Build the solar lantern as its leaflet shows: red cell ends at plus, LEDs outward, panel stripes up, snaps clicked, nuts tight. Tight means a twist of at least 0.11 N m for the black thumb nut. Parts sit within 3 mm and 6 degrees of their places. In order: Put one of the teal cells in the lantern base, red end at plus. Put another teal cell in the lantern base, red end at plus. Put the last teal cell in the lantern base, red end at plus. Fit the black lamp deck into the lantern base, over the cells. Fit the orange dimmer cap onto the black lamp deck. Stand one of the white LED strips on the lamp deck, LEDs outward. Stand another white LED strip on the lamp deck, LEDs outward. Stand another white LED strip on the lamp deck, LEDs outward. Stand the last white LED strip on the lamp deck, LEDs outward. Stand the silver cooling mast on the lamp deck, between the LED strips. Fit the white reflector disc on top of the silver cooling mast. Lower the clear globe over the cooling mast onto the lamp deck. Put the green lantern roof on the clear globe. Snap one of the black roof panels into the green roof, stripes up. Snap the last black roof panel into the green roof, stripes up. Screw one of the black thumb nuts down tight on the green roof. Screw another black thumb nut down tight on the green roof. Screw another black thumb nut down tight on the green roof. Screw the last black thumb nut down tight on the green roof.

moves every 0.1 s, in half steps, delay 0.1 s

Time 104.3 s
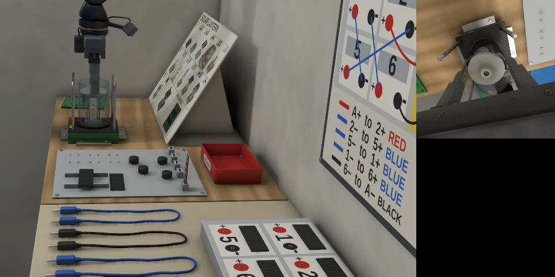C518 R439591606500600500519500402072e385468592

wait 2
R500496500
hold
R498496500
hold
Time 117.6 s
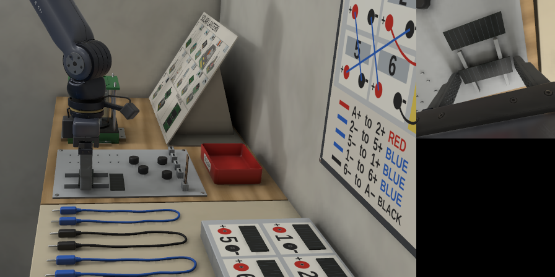C518 R449617533499600500516500401092e407488554

R500498502500500498460
R500500500500500498460
R498500500500500500460
R498500500500500500460
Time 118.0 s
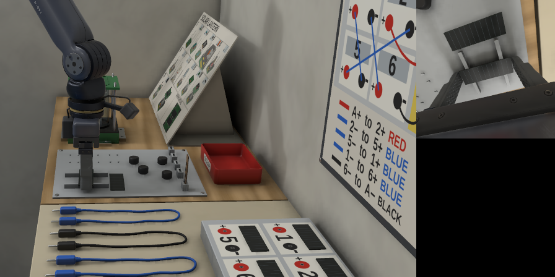C518 R449617533500600500516500401083e407488554

R498498500500500500490
R498498500500500500490
R500500500500500500490
R500500502
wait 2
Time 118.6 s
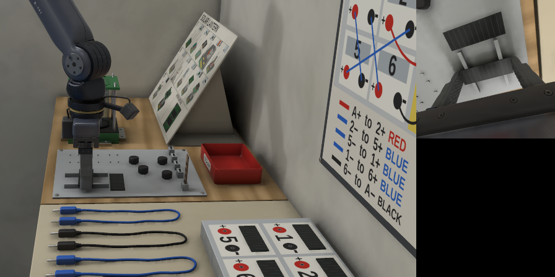C518 R449617533500600500516500401083e407488554

hold
R498472502
R499442506
R496414526
R495404550
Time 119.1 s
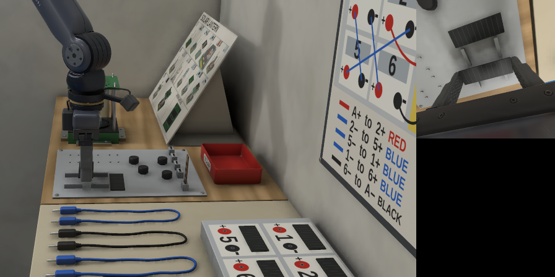C518 R449609534500600500516500401083e401481558

R495412576500498500500
R493430598
R493442610
R493446612
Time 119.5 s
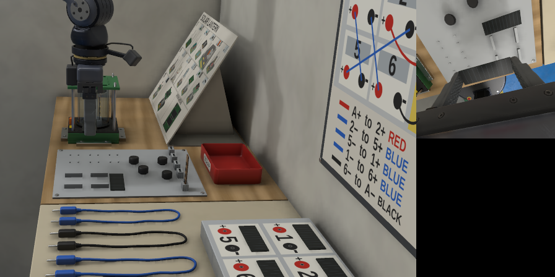C518 R448593549500600499517499401083e393472568

R491448614502498500500
R491448612
R493448612
R495448615502498500500
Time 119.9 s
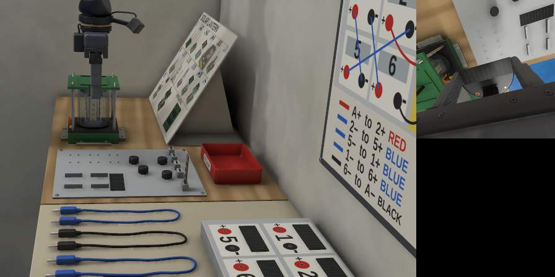C518 R446580576500600499518499402083e381465582

R495454615
R493466610
R494504592502498500500
R496544568
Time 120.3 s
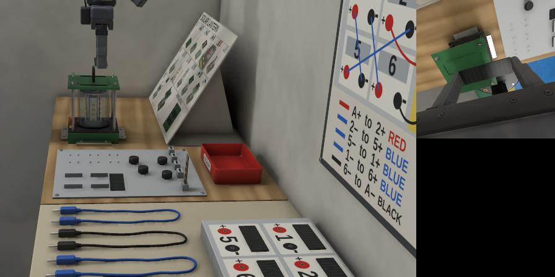C518 R445572600501600499519499402083e377464589

R498558538
R500548512
R500526502
hold
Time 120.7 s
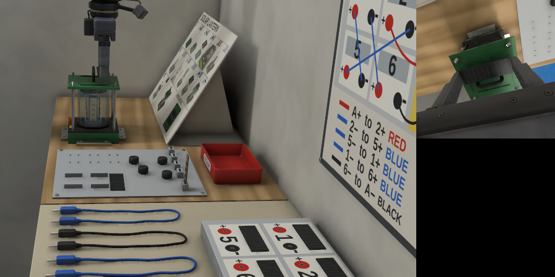C518 R444583607500600500520500402083e384467592

hold
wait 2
R500500498
R501500496
hold
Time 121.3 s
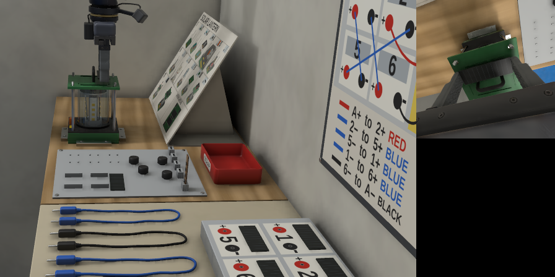C518 R444583607500600500520500402083e384467592

hold
hold
R494506499
R490512499
hold
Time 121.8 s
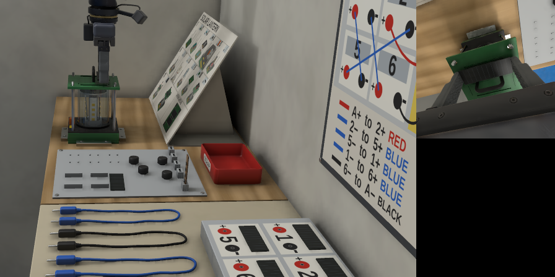C518 R444584607500600500520500402083e384467592

hold
hold
R498500498500500500510
R498500498500500500507
hold
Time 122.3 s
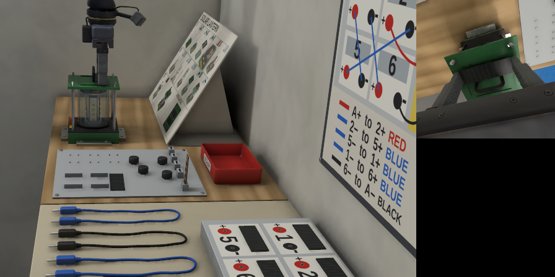C518 R443585607500600500520500402085e384467592

R500498500
hold
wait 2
R498496498
R498492498500500500466
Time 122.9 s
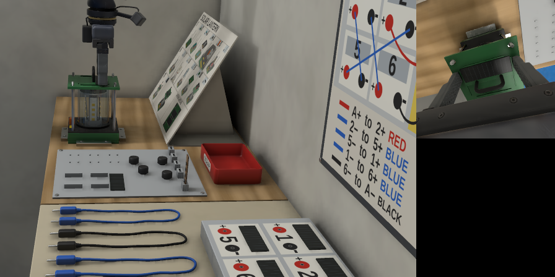C518 R443585607500600500520500402090e384467592

hold
R498498500
hold
hold
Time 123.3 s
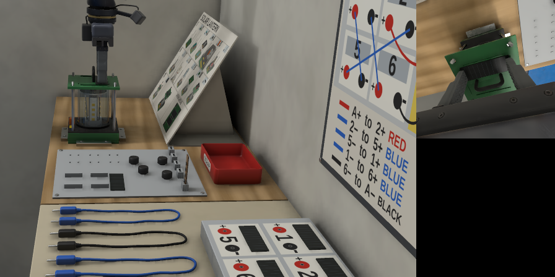C518 R443584607500600500520500402059e384467592

hold
hold
R500506498
R500512498
R498516500
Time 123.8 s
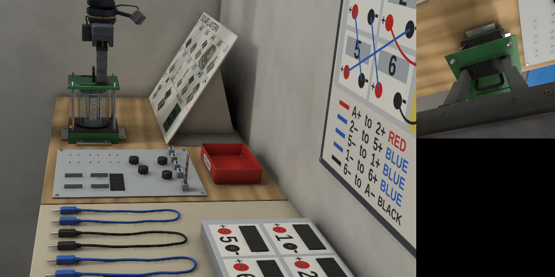C518 R443585607500600500520500402056e384467592

R498518500
R498520500
hold
hold
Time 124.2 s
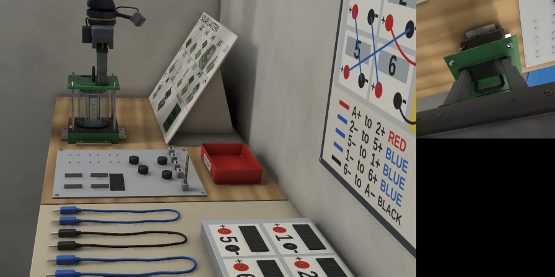C518 R443585607501600500520500402056e385467592

R498490498
R499462492
R510438463
R519436430500500500536
R524478405
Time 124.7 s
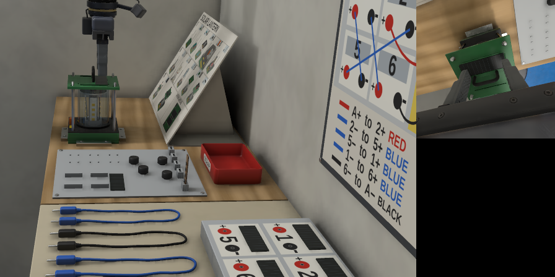C518 R445576602500600500520500402056e379465588

R529520391
R531542385
R531546385498502500500
R531548385
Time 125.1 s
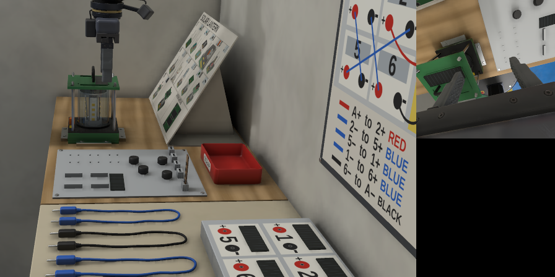C518 R451580579500600501519501402089e387468580

R530550383
R531548385
R531548387
R528556393
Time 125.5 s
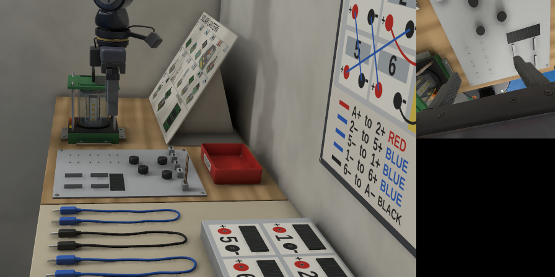C518 R458590554500600500519500402092e399476568

R524568407
R518580432
R513586455
R506572477
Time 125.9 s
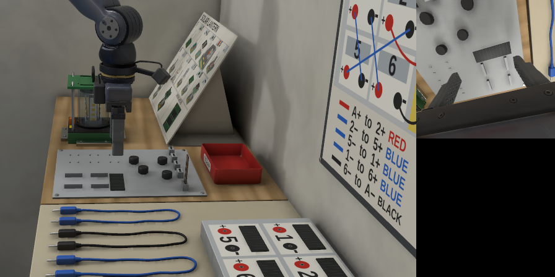C518 R463606537499600500519500402092e409488558

R501554492
R500528500
R500508502500502500500
hold
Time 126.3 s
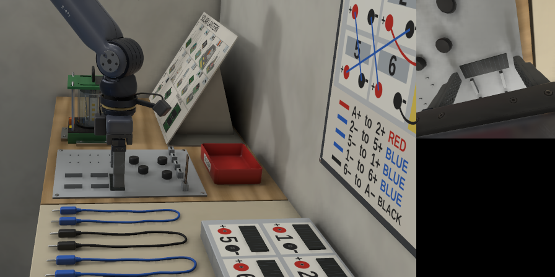C518 R463616535500600500519500402092e413492556

R498498500
hold
hold
R498498502
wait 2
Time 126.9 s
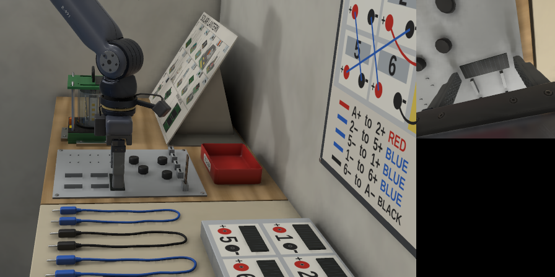C518 R463615535499600500518500402092e413492556

hold
R500512502
R500522502
R500518502
hold
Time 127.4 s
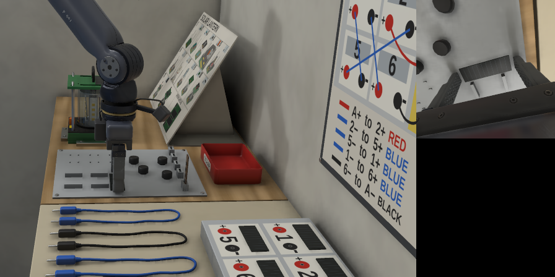C518 R463618535499600500518500402092e414494555

R498502502500500498460
R498502502500500498460
R498502502500500500460
R500502500500500500490
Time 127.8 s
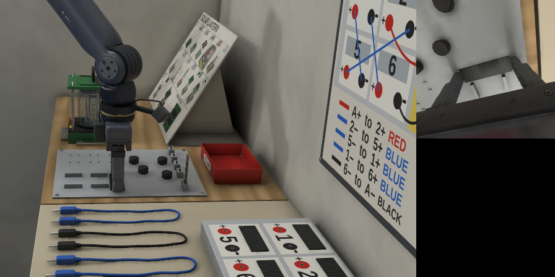C518 R463618535500600500518500402083e414494555

R500502500500500500490
R498502500500500500490
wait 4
R498472502
R495442507
R488414526
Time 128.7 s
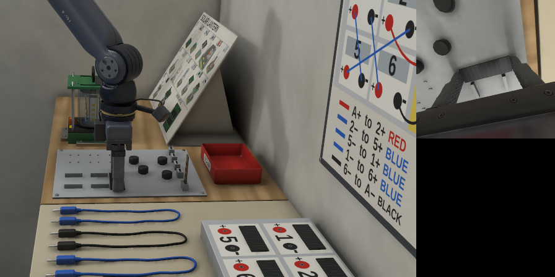C518 R463617535500600500518500402083e413493556

R477402547
R467410572
R460426591
R454438602
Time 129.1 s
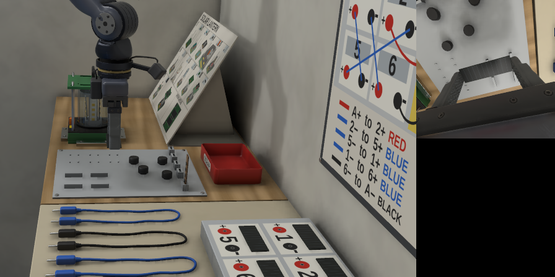C518 R458596547500600500518500402083e398476568

R452444604
R452444606
R454444606
R454446606502498502500
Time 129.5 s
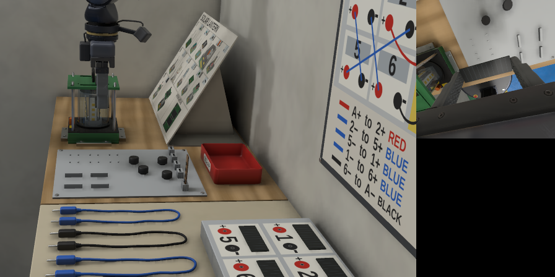C518 R448583570500600500518500402083e384467579

R454446604
R454448606
R454460604
R460500589
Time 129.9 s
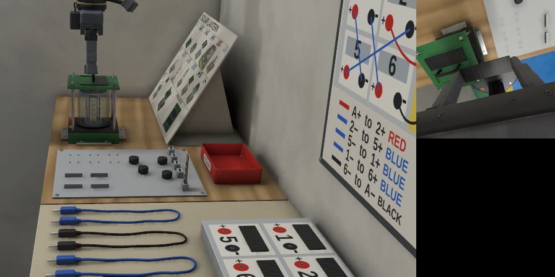C518 R440573590500600500519500402083e373463585

R469540568502498500500
R484556538
R496548514
R500528502
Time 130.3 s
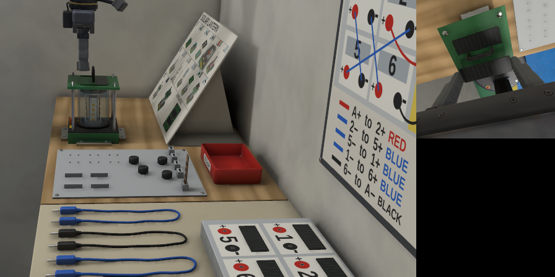C518 R433580605499600500520500402083e374463590

hold
hold
hold
R502510498
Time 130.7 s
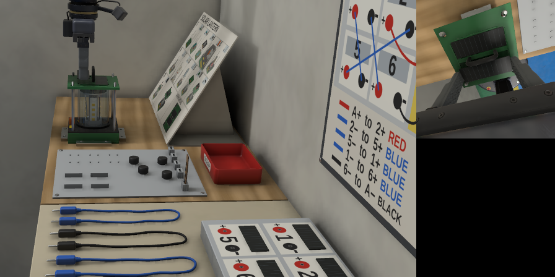C518 R433582605500600500520500402083e375463590

R506518499
R504514499
hold
hold
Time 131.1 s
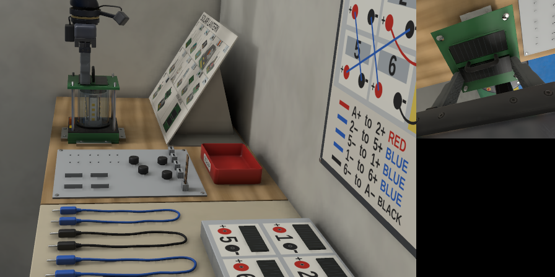C518 R434585605500600500520500402083e378464590

hold
R500500500500500500510
R500500500500500500507
hold
hold
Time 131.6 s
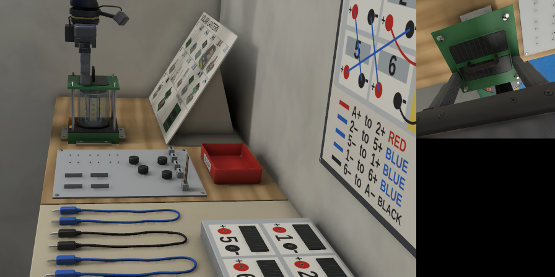C518 R434585605500600500520500402090e378464590

hold
hold
R500496498
R500492498500500500466
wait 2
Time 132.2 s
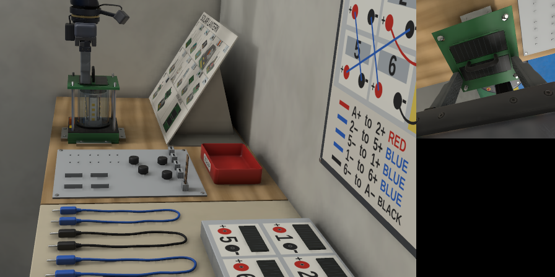C518 R434584605500600500520500402077e377464590

hold
hold
hold
R498500500
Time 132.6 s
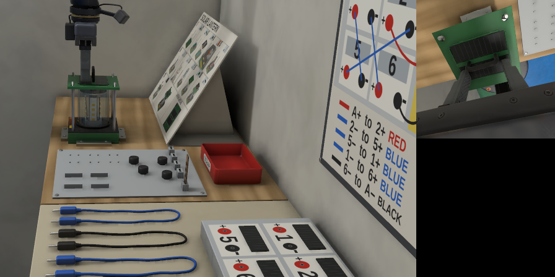C518 R434584605500600500520500402056e377464590

R498506500
R500514500
R500516500
R500518500
R500520500
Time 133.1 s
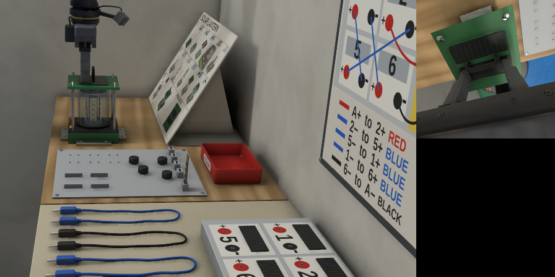C518 R434585605500600500520500402056e378465591

hold
hold
R500488498
R505460493500494500500
R525434469500468498500
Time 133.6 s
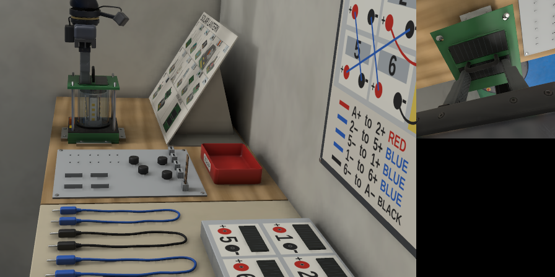C518 R434583605499600500520500402056e376464590

R543434444500440500478
R561470420500418500500
R570514409500406500500
R575536402498400500500
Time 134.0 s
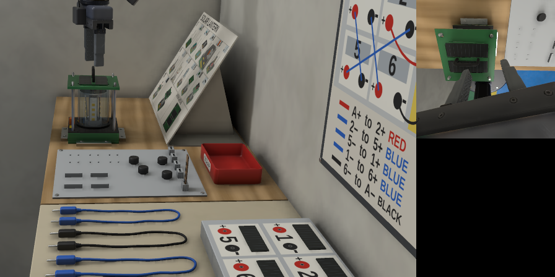C518 R444574592500600501563501423043e380465585

R575542402498400500500
R570550409498406500500
R565560417498414500500
R553576431498428498500
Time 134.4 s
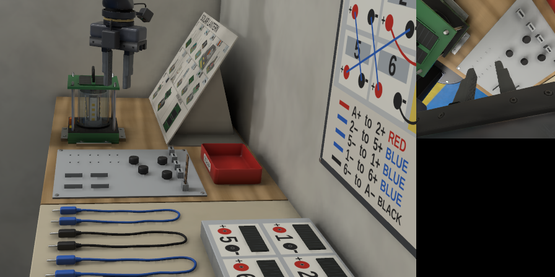C518 R460584572499600500599501483034e397474577

R540588447500444498500
R525592467500464498500
R513592482498480498500
R505578493
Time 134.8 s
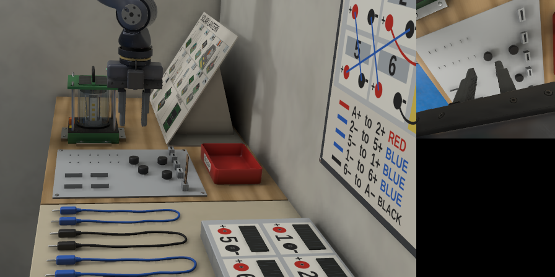C518 R468602562499600501598500519034e410485572

R500554498498498500500
R498528500
hold
hold
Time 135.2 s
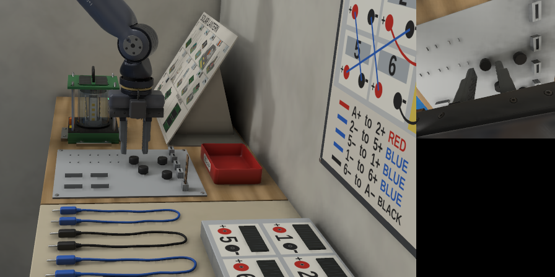C518 R468613562499600500598501522034e414489571

hold
R498510502502506498496
R497520504502512498500
R498522502500510500500
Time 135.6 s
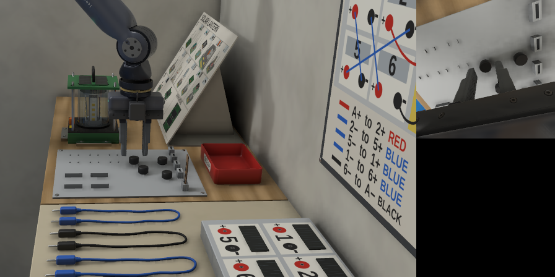C518 R468615562500600501598500517030e415491571

R500516502
R500510500
hold
hold
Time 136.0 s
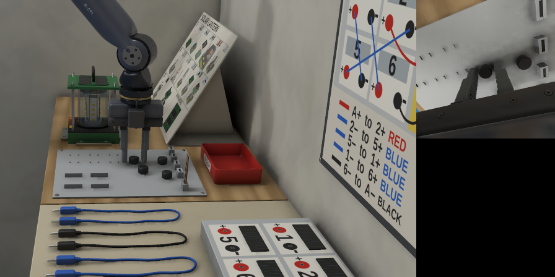C518 R468617562500600500599500516030e417492571

R498498500500500500470
hold
hold
hold
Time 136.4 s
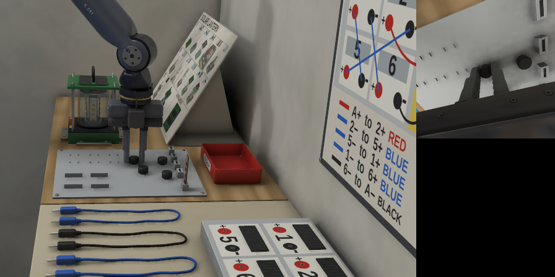C518 R468617562500600500599500516020e417492571

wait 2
R498474502
R493448505500496500500
R478424515500482500500
R459414528500466500500
